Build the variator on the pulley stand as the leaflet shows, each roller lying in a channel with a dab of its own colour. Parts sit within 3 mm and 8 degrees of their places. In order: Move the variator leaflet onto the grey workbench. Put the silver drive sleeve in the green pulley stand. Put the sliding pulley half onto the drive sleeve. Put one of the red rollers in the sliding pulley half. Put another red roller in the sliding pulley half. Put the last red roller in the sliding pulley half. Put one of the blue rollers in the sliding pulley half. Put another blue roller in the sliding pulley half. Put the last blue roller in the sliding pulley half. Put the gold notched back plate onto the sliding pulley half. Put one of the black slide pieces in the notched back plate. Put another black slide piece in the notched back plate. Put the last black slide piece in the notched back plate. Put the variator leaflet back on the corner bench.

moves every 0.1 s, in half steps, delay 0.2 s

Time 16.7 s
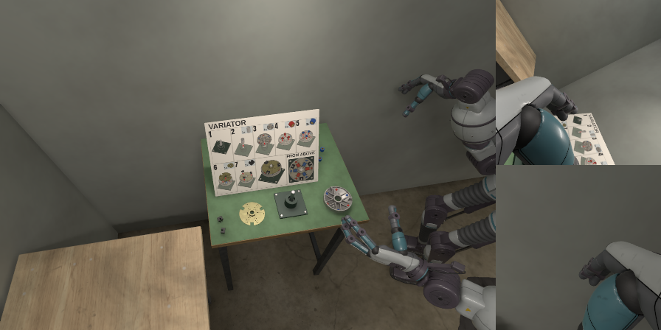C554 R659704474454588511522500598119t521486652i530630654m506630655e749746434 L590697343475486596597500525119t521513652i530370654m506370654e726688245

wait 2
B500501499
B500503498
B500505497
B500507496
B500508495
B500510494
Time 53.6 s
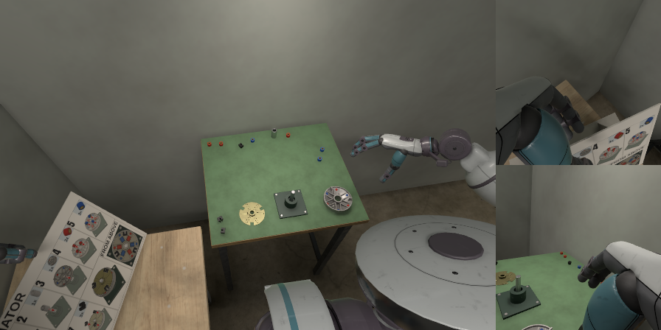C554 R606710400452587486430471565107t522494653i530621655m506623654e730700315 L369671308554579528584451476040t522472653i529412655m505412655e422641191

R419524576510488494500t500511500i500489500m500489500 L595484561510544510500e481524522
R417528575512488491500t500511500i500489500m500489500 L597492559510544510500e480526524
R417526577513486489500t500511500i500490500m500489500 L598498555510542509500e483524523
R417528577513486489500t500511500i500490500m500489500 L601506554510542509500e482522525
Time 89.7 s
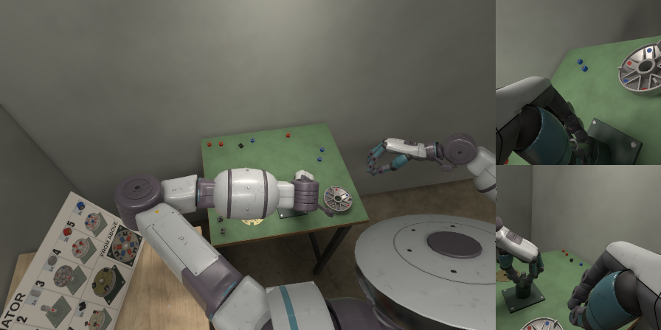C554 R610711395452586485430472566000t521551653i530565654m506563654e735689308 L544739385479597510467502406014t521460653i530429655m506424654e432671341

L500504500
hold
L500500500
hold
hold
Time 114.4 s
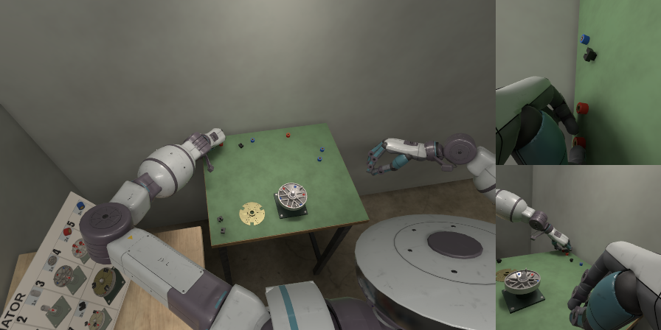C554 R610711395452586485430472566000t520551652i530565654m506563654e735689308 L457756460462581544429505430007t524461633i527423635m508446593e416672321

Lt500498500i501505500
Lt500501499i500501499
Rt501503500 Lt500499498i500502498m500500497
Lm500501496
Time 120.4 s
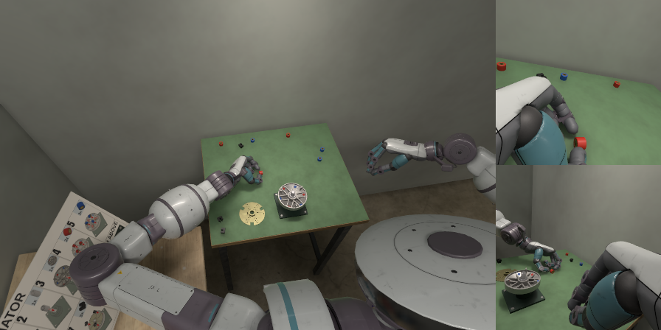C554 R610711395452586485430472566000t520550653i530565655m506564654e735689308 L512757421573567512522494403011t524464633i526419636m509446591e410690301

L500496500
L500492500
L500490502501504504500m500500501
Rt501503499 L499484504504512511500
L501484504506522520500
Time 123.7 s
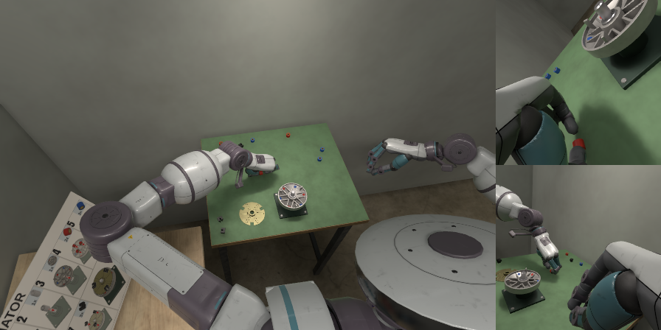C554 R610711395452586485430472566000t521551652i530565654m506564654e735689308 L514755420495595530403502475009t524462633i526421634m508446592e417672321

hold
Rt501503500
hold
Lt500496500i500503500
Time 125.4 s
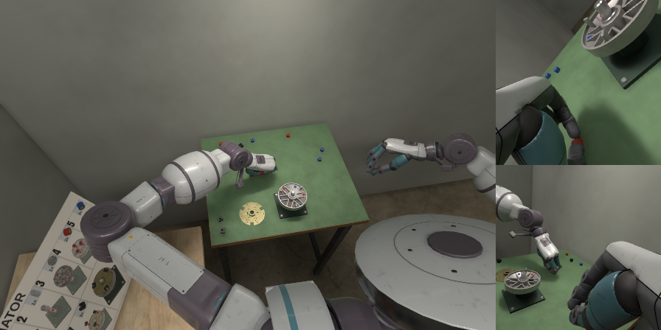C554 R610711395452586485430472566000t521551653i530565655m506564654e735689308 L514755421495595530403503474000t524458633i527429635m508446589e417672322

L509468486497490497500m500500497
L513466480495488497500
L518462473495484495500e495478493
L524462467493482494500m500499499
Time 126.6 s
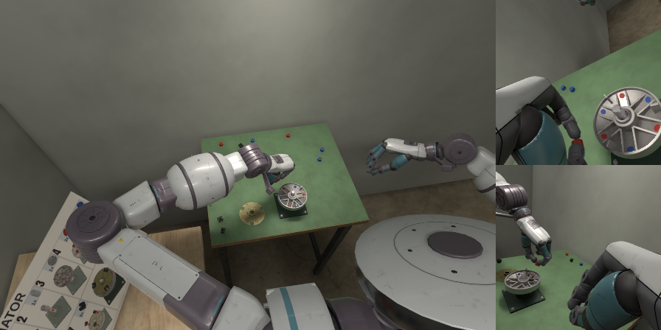C554 R610711395452586485430472566000t521551653i530565655m506564654e735689308 L530734399497599511419504441000t524458633i527429636m509445583e415665318

L527508473487488495500
L515518487492494498500
L507516495
hold
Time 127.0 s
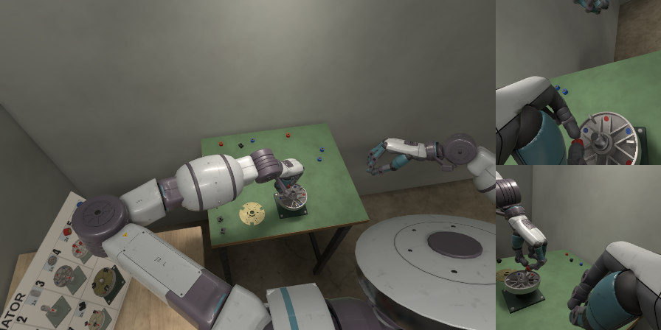C554 R610711395452586485430472566000t521551653i530565655m506564654e735689308 L537734391500600501427501431000t524458633i527429636m509445583e416664322

hold
hold
L498506500500496500500
L498514500
L500516500500496500500
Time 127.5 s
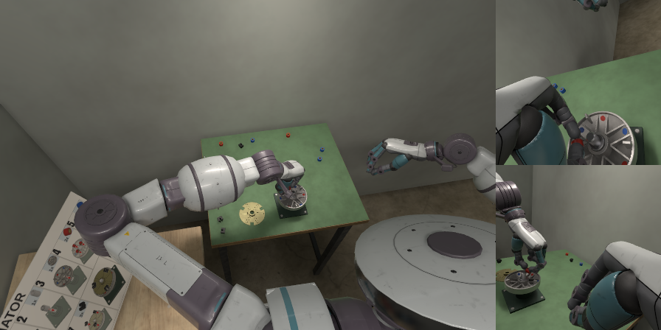C554 R610711395452586485430472566000t521551653i530565655m506564654e735689308 L538735391500600500428500431000t524458633i527429636m509445583e417665323

L500512500
hold
L500502500
hold
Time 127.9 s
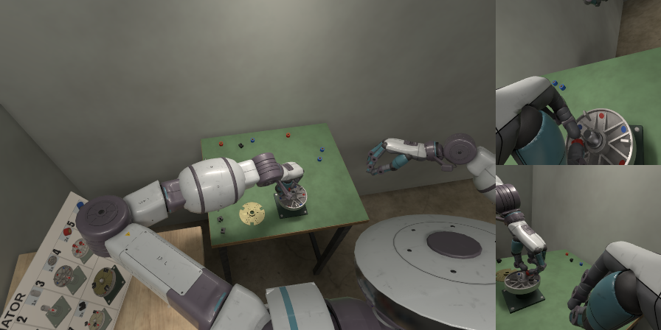C554 R610711395452586485430472566000t521551653i530565655m506564654e735689308 L538738391500600500430500429000t524458633i527429636m509445583e417667323

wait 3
L500502500
L500504500t502497499i501504498
L500506500
hold
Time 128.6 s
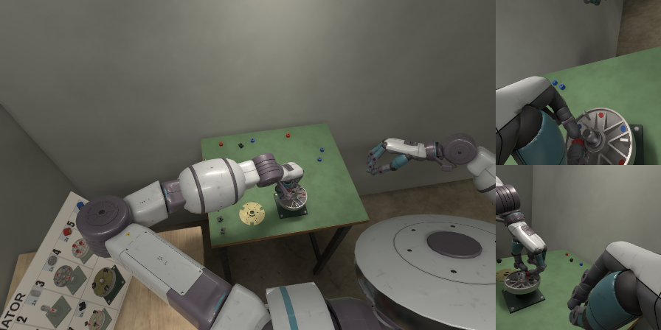C554 R610711395452586485430472566000t521551653i530565655m506564654e735689308 L538738391500600500430500429000t524458633i527429636m509445583e417667323

L500506500
L500510500
L500510500
L500506500
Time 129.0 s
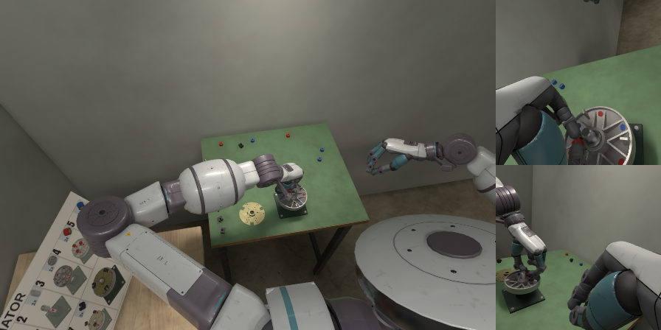C554 R610711395452586485430472566000t521551653i530565655m506564654e735689308 L538740391500600500430500429001t525458634i527429635m509445583e417668323

hold
hold
hold
Lt500498499i500502499
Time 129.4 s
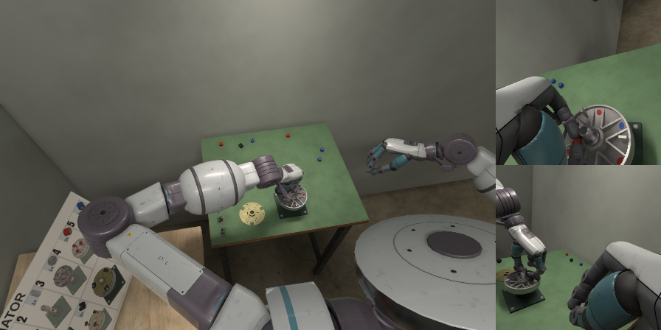C554 R610711395452586485430472566000t521551653i530565655m506564654e735689308 L538741391500600500429500429001t525458634i527429635m509445583e417668323

Lt500499500i500501500
Lt500501500i500499500
hold
Lt500502500i500498500
Li500496500m500500504
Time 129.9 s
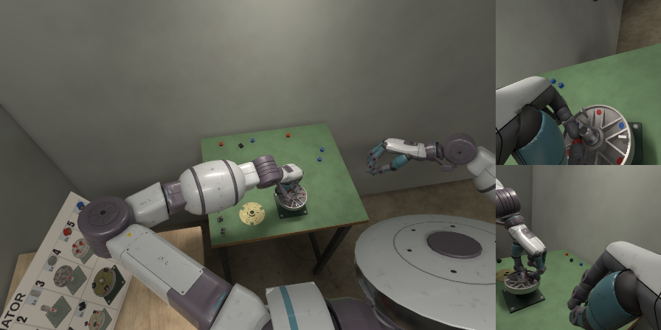C554 R610711395452586485430472566000t521551653i530565655m506564654e735689308 L538741391500600500430500429001t525458634i527429636m509445583e417668323

Lt500500499m500501506
Li499498500m500500507
L500498500m500500505
L500496500m500500503
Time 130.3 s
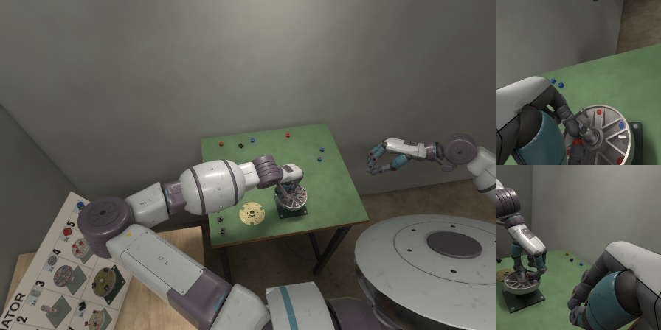C554 R610711395452586485430472566000t521551653i530565655m506564654e735689308 L538741391500600500430500429004t525460633i527425636m509446588e417668323

L500494500m500500502
L500490500
L500484500m500500501e500486500
L500476500e497484497
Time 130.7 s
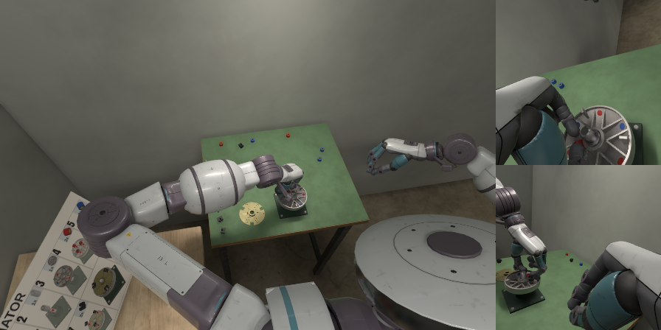C554 R610711395452586485430472566000t521551653i530565655m506564654e735689308 L538740391500600500430500429004t525459633i527425636m509446592e417668323

L500472500e497482497
L500472500e500484500
L500476500
L500486500
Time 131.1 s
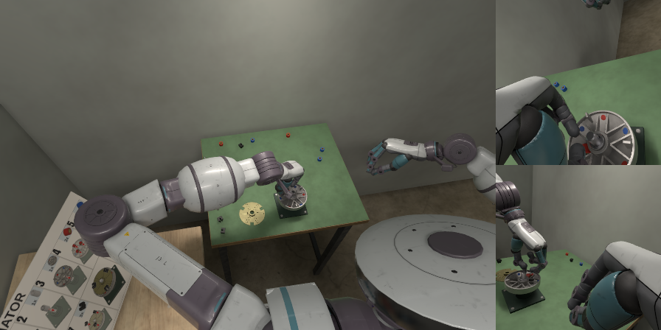C554 R610711395452586485430472566000t521551653i530565655m506564654e735689308 L538735391500600500429500429004t525459633i527425636m509446593e417666322

hold
hold
hold
L491490510502498500500t500503501i500496500
L480480524503498503500t499506501i499493500
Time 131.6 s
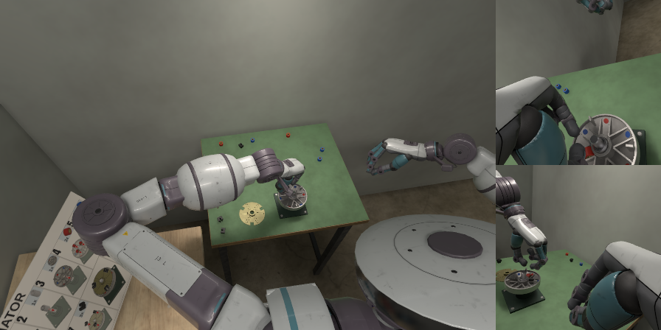C554 R610711395452586485430472566000t521551653i530565655m506564654e735689308 L538733391500600500430500429004t525459633i527425636m509446593e417664322

L462484542509498506500t499507501i499493500
L448498558512498509500
L437510570514498509500t500502500e492496488
L431516577514498511500
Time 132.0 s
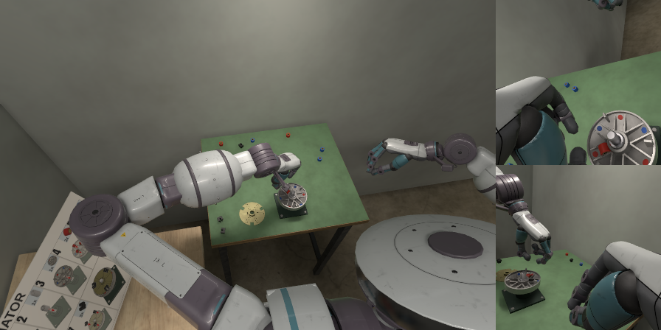C554 R610711395452586485430472566000t521551653i530565655m506564654e735689308 L532730397497600504430501428013t524465634i526419636m509446593e416662321

L427520578516498512500
L427522578517498514500
L425522575517498514500e495506493
L427522576517498514500e498504498
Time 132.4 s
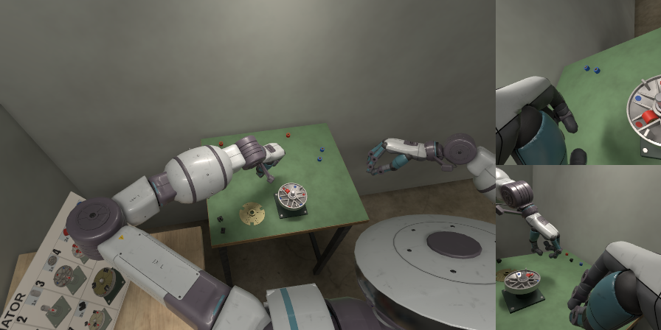C554 R610711395452586485430472566000t521551653i530565655m506564654e735690308 L518733413490599513431503428014t524466634i526418636m509446593e415663319

L425520575517500514500e498504498
L425522575517500514500e502510502
L423520577517500514500e503508505
L425520575517500514500
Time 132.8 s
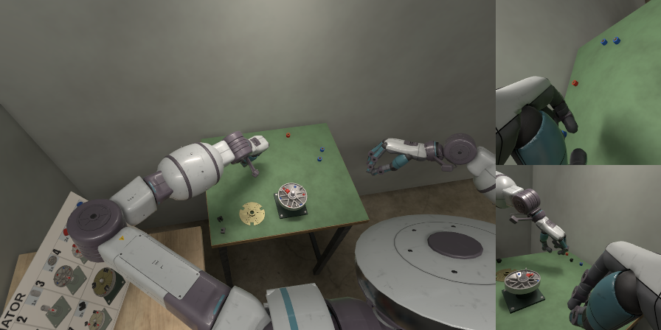C554 R610711395452586485430472566000t521551653i530565655m506564654e735689308 L502737428480595524431504428014t524466634i526418636m509446593e415664319

L425518575517502516500
L426518573517502516500
L429518570515502514500
L434520565513502513500e508510512
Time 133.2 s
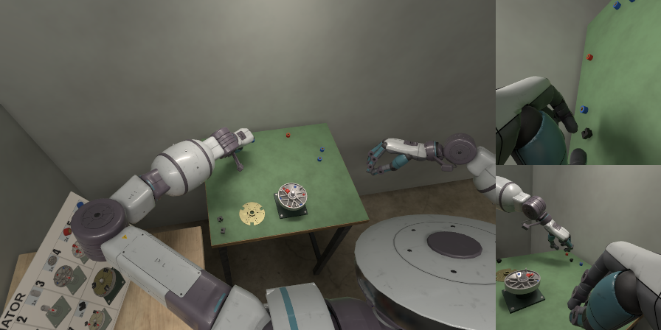C554 R610711395452586485430472566000t521551653i530565655m506564654e735689308 L486741444471589534430504429014t524466634i526418636m509446593e416666320

L444520555512500511500e509506514
L457522544510500509500
L471522530509502506500
L483522521505502505500
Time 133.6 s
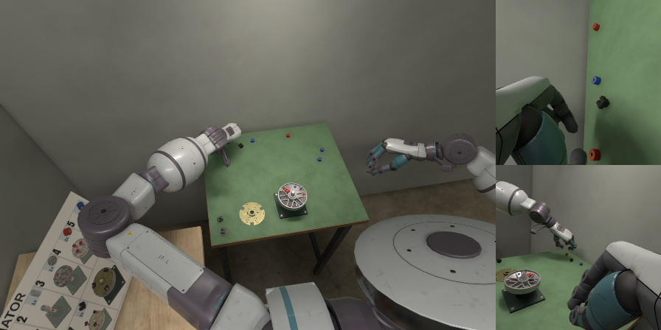C554 R610711395452586485430472566000t521551653i530565655m506564654e735690308 L473745456464583541429504429014t524466634i526418636m509446593e417668323

L491516510
hold
hold
hold
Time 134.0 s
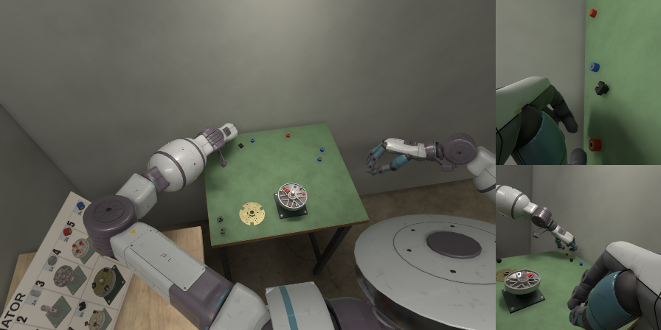C554 R610711395452586485430472566000t521551653i530565655m506564654e735689308 L470749460462581544428504430014t524466634i526418636m509446593e419670325

hold
L500510500t500498500i500502500
Ri500497500 L498518500t500497499i500503499
L498524500t500498500i500502500
Rt501503500i500497499 L500522500t500498499i500502499
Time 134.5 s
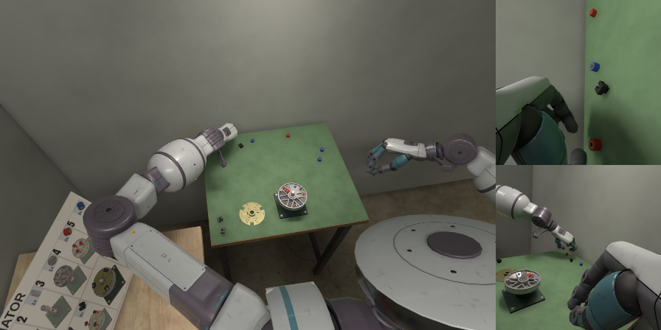C554 R610711395452586485430472566000t521551653i530565655m506564654e735689308 L470749460462581544429505430014t524466634i526418636m509446593e419670324

L500522498t501497498i501504498m500500497
Ri499497499 L500516500t500502500i500501500m500500501
Rt501502499i499498499 L500512500t500501501i500499501m500500501
Rt501501499 L502510500
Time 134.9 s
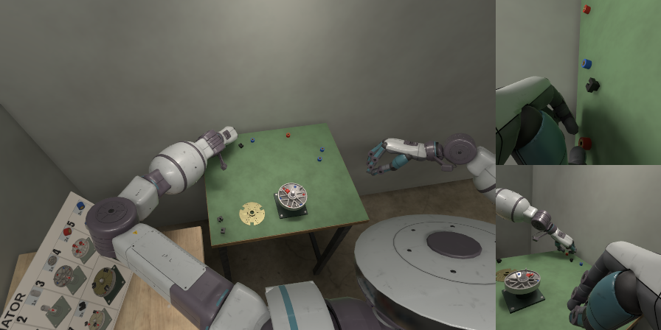C554 R610711395452586485430472566000t521551653i531565655m506564654e735690308 L470754460462581544428504430009t524463633i526421635m509446592e419673325

Ri500498499
Rt501503499i500497499
hold
hold
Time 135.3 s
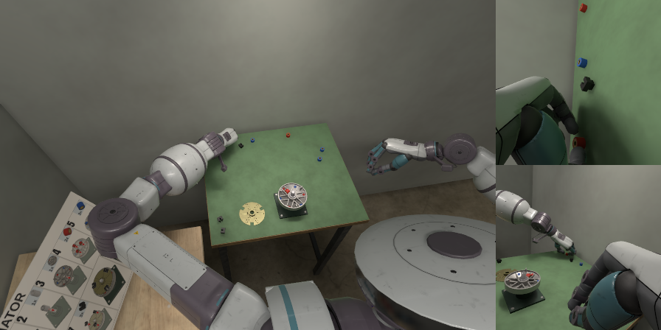C554 R610711395452586485430472566000t521550653i530565655m506564654e735690308 L470756460462581544429504430010t524464634i526420635m509446593e419674325

L498500502t500496500i500504500
Ri500498499 Lt500495500i501505500
Lt500495500i501505500
Li501505500
Lt500498500i500505500
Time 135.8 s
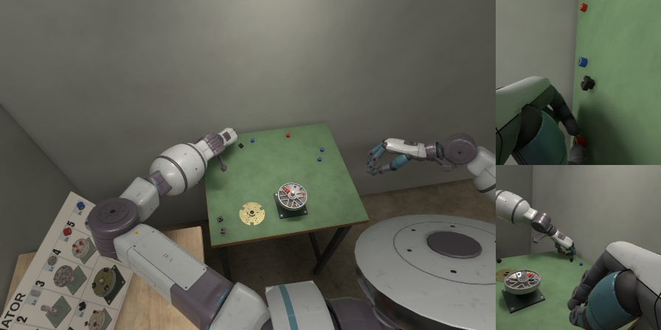C554 R610711395452586485430472566000t521551653i530565655m506564654e735690308 L469756460462581544428504430005t524460634i527424636m509446593e419674325

Lt500498500i500505500
Lt500500499i500502499m500500499
Lt500499498i500502498m500500496
Lt500498498
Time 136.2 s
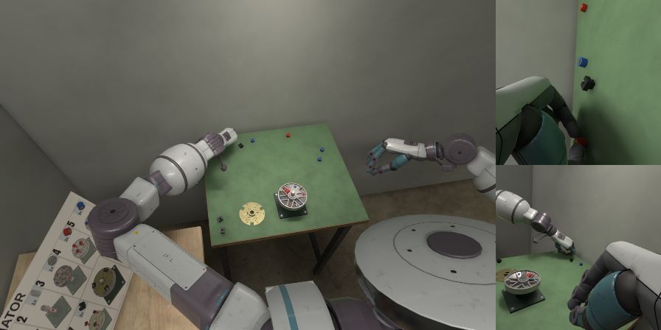C554 R610711395452586485430472566000t521551653i530565655m506564654e735690308 L469756460462581544428504430002t524459634i527427637m509446593e419674325

L500496500t501495498i501504498m500500496
L502488500498498498500m500500496
L505480497497498495500
L508476494492496490500t500496499m500500496
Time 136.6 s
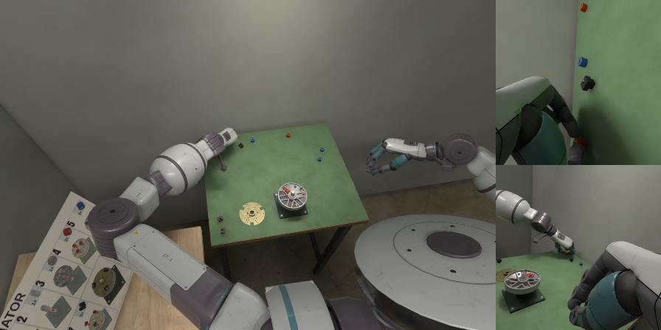C554 R610711395452586485430472566000t521551653i530565655m506564654e735690308 L469755460462581544429504430003t524459633i527427636m509446588e419674325

L510478490489496487500e500470502
L515478487487494485500
L521482482484494482500
L523484479481492477500
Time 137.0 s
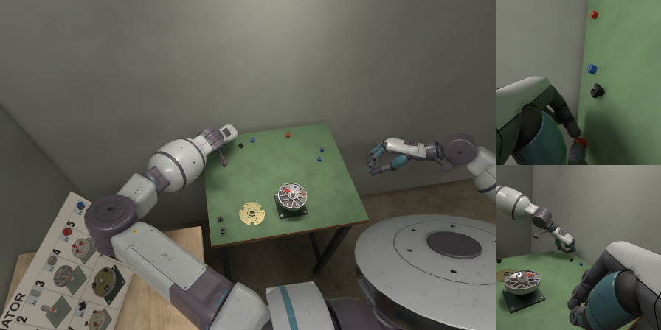C554 R610711395452586485430472566000t521551653i530565655m506564654e735689308 L471751459467586539431506428003t524459634i527427636m509446584e419671325

L526484475479490475500
L531486470478490472500
L535488465477488468500
L540492460473486465500
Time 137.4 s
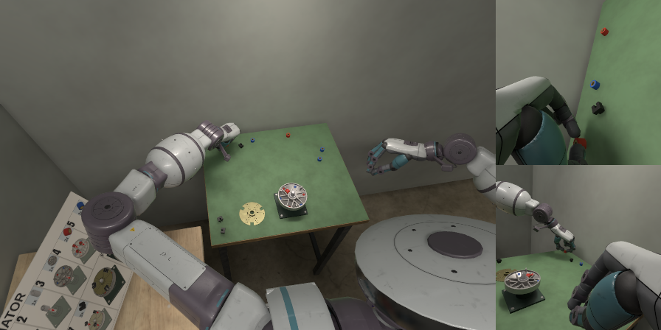C554 R610711395452586485430472566000t521551653i530565655m506564654e735689308 L477748453479594525437506423003t524459634i527427636m509446584e419667325

L543496455472486463500e494502490
L546498451472486461500
Rt501502499 L546500451472484461500
L546502451472484461500
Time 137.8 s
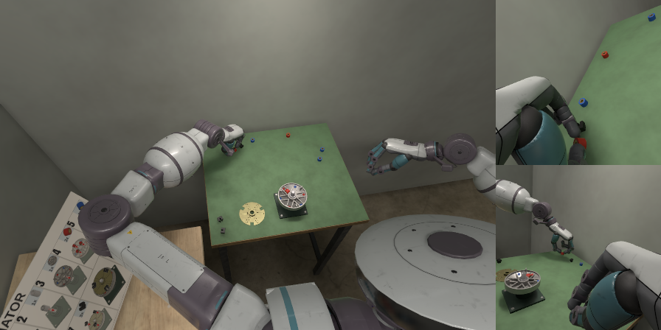C554 R610711395452586485430472566000t521551653i530565655m506564654e735689308 L486747444501600507446507416003t524459634i527427636m509446584e418667323

L544506451476486464500
L542506452477486466500
L541510454479486466500e490522479
L541508456481488467500e492518482
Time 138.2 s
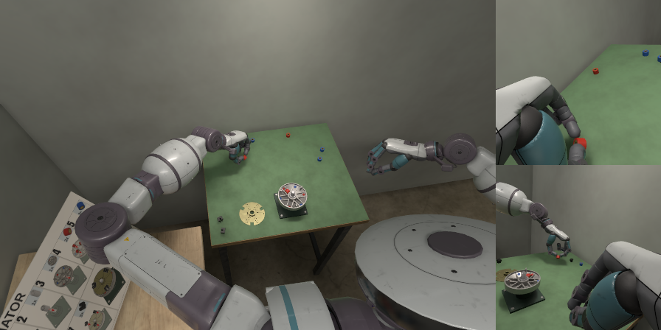C554 R610711395452586485430472566000t521551652i530565655m506564654e735689308 L497747434527596491456504410003t524459634i527427636m509446584e416671320

L537512457482490469500
L534512461482490473500
L535514463483492474500
L532514466487494476500
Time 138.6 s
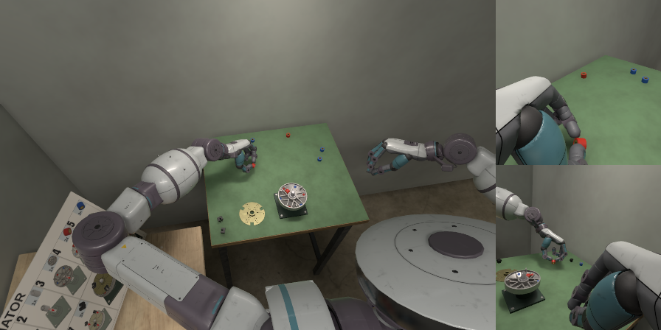C554 R610711395452586485430472566000t521551652i530565655m506564654e735689308 L505749424548586482465500406003t524459634i527427636m509446584e414674316

L530516468488494479500
L527516471490494481500
L526518475490494481500
L521518480491496484500
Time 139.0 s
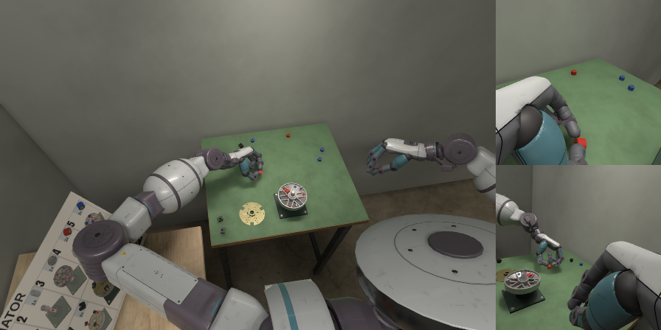C554 R610711395452586485430472566000t521551652i530565655m506564654e735689308 L513751417562575477469497405003t524459634i527427636m509446584e413680312

L518518486494498488500
L514518491497498493500
L513516497497498495500
L509514498e503506505
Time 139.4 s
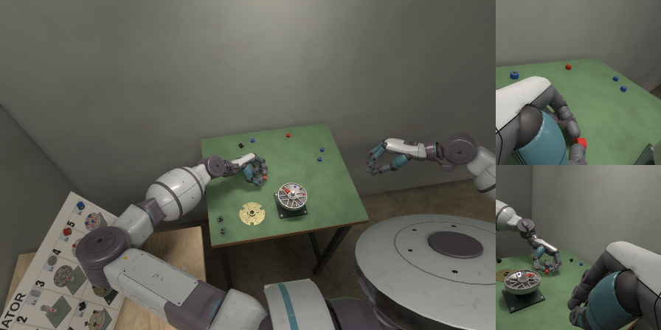C554 R610711395452586485430472566000t521551652i530565655m506564654e735689308 L517754414569568476471495404003t524459634i527427636m509446584e413685310

L504508501e503500507
Le500498502
hold
hold
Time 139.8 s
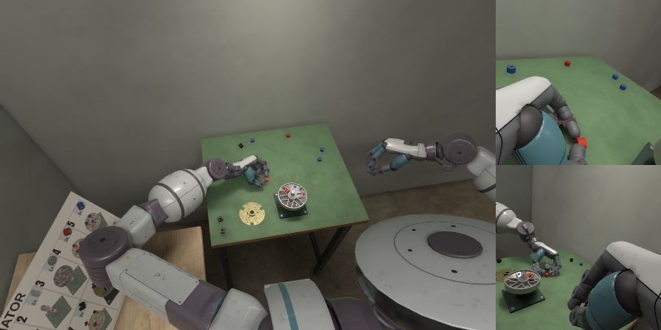C554 R610711395452586485430472566000t521551652i530565655m506564654e735689308 L519757413570567475472494404003t524459634i527427636m509446584e413687311

hold
Lt500498499i500502499
Lt501500500i500501500
Lt500501500i500499500
hold
Lt500502500i500498500
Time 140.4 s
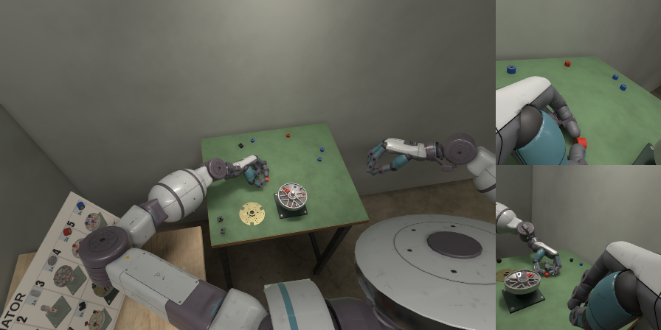C554 R610711395452586485430472566000t521551652i530565655m506564654e735689308 L519757413570567475472494404003t525459634i527427636m509446584e413687311

Lt500504500i500495500m500500503
Lt500506500i499493500m500500506
Lt500504499i499494499m500500507
Lt500501499m500500505
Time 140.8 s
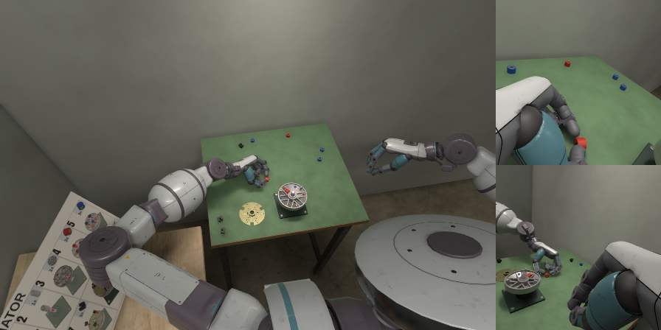C554 R610711395452586485430472566000t521551652i530565655m506564654e735689308 L519757413570567475472494404007t524462634i527424636m509446585e413687311

Lm500500503
Lm500500502
hold
L500496500
L500494500
L502490500502506500500
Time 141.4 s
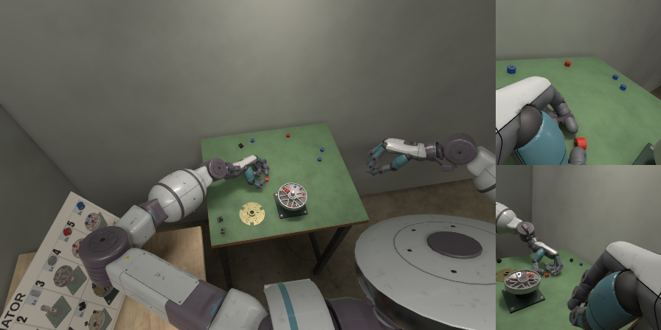C554 R610711395452586485430472566000t521551652i530565655m506564654e735689308 L519757413570567475472494404012t524464633i526419635m509446592e413687311

L502488500505516503500
L503488505509530506500
L505490507510542509500e526510541
L510494509514552511500e535512555
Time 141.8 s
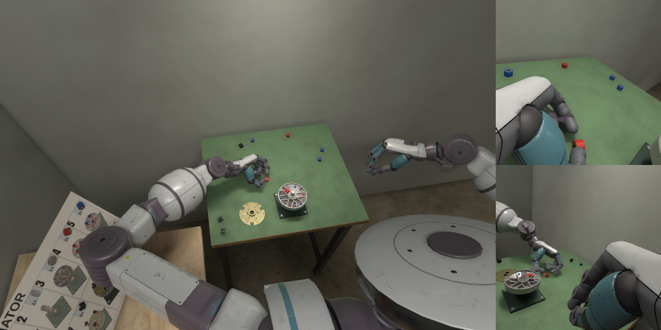C554 R610711395452586485430472566000t521551652i530565655m506564654e735689308 L519755413569568473468495406012t524464633i526419635m509446593e414687312

L510494510516558512500e542506567
L508496508518562512500e547508570
L508490508518564510500e551502571
L509492506519566508500e554500570
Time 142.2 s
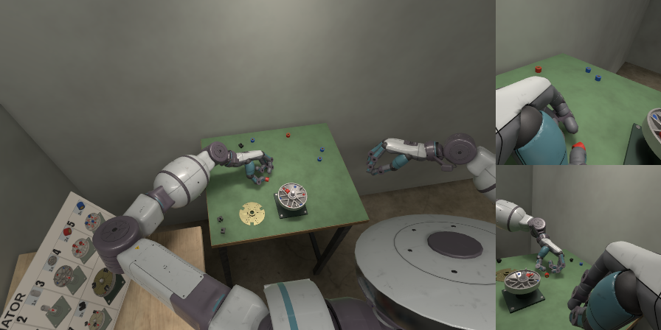C554 R610711395452586485430473566000t521551652i530565655m506564654e735689308 L519754414552575459438500421012t524464633i526419635m509446593e420689321

L509494504519566508500e556496570
L509492504521564509500e555492566
L507488504521564509500e554488562
L506490501521562509500e549484554
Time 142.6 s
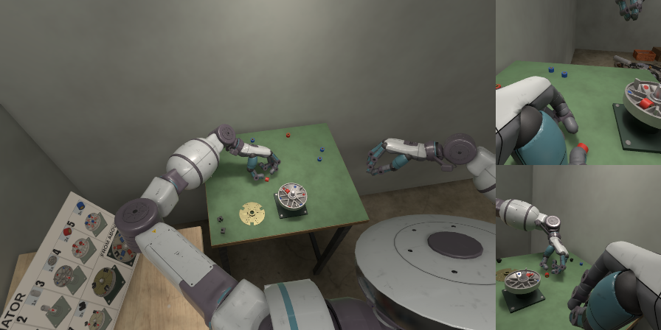C554 R610711395452586485430473566000t521551652i530565655m506564654e735689308 L520753415527584452410504456012t524464633i526419635m509446593e430690335

L506490501521558509500e543482547
L504490501519550506500e535480537
L504492499515544506500
L504494499513534505500
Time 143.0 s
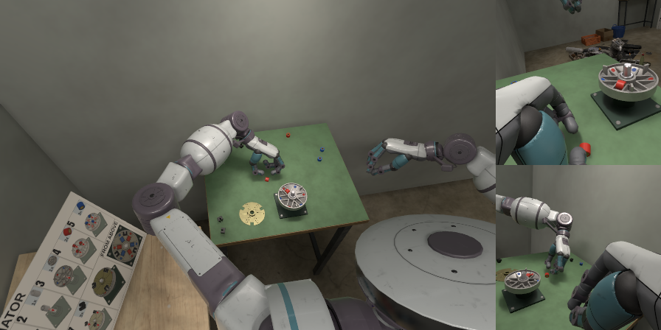C554 R610711395452586485430472566000t521551652i530565655m506564654e735689308 L520751416504591459400503498012t524464633i526419635m509446593e439687345

L505500497511526505500
L502500498507516504500
hold
hold
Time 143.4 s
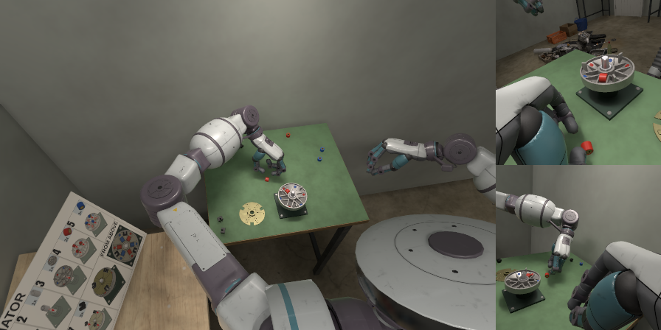C554 R610711395452586485430472566000t521551652i530565655m506564654e735689308 L520750416492595469403499523012t524464633i526419635m509446593e444685350

L500500500
hold
L500500498t500499500i500501500
L499504494500496500500i500502500
L496510489500494500500i500501500
